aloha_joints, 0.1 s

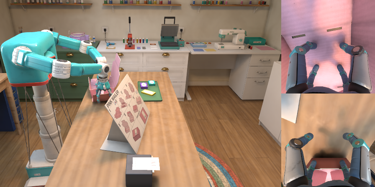R joints 73 53 -80 87 88 -76 -94, 473 -265 71, 0 0 -100, -79 61 0, 100, tips 0 -56 123, 56 0 123, 0 57 123, -58 0 123. L joints 70 21 -75 75 -105 81 109, 443 54 15, 0 -1 -100, 74 67 -1, 79, tips 0 47 123, 46 0 123, 0 -46 123, -46 0 123. Torso joints 500. Base. Camera 565 -1668 773, 10 90 -43, 99 -10 1
[1.215, 0.374, -1.310, 1.310, -1.836, 1.419, 1.894, 0.63, 0.000, 0.047, 0.123, 0.046, 0.000, 0.123, 0.000, -0.046, 0.123, -0.046, 0.000, 0.123, 1.266, 0.929, -1.396, 1.521, 1.539, -1.335, -1.642, 0.79, 0.000, -0.056, 0.123, 0.056, 0.000, 0.123, 0.000, 0.057, 0.123, -0.058, 0.000, 0.123, 0.500, 0.000, 0.000, 0.000]

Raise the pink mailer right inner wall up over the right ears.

[1.203, 0.354, -1.328, 1.270, -1.842, 1.414, 1.879, 0.61, 0.000, 0.047, 0.123, 0.044, 0.000, 0.125, 0.000, -0.044, 0.123, -0.056, 0.000, 0.124, 1.280, 0.917, -1.391, 1.524, 1.546, -1.353, -1.626, 0.81, 0.000, -0.056, 0.123, 0.056, 0.000, 0.123, 0.000, 0.058, 0.123, -0.058, 0.000, 0.123, 0.499, 0.000, 0.000, 0.000]
